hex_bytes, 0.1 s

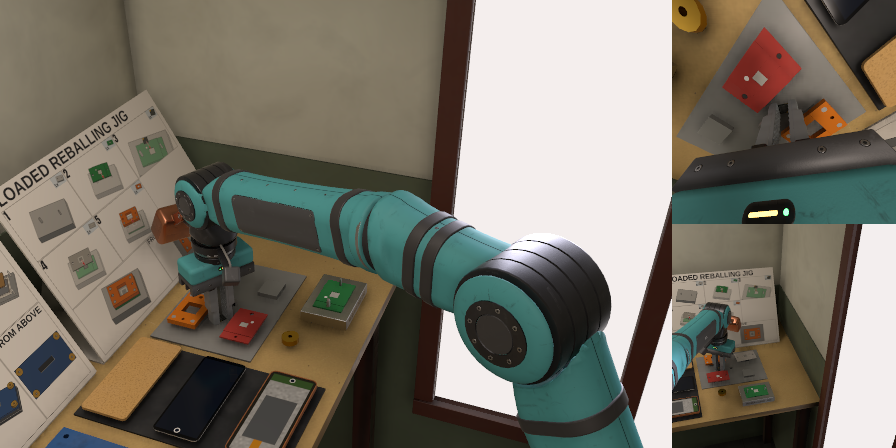R -184 784 967, -1 100 1, -79 0 -61, 14. Camera 800, 0 53 85, 100 -1 0

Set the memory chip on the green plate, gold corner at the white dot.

8237B376A8008027B9E36
